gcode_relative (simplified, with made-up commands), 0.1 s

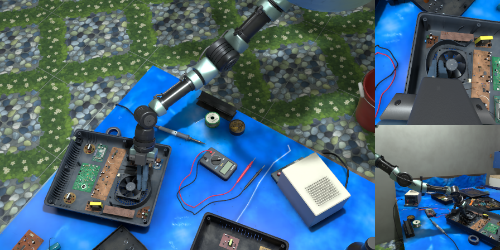R 610 318 679, 23 53 -82, 92 -40 0, 4. Camera 529 906 1916, -7 -53 -84, -98 20 -4

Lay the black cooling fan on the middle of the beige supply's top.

G91 G1 X-0.1 Y0.1 Z3.0 A0.0 B0.0 C0.0 S0.2
